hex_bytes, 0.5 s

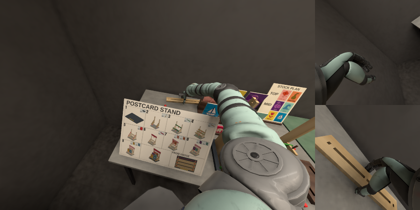R 254 570 678, -1 100 0, 6 0 100, 58, tips 12 4 104, 20 74 105, 5 75 105. L -487 225 73, -10 96 24, 29 26 -92, 18, tips 13 -24 105, 20 -54 105, 6 -54 105. Base. Head -33 38. Camera 584, 4 69 73, 100 -6 0

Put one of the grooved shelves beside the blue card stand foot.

8037FA81280080080054D7FE83A7F88017E68018067DE7F6800800800800800800C7B800800800800800800800800800800800800800800
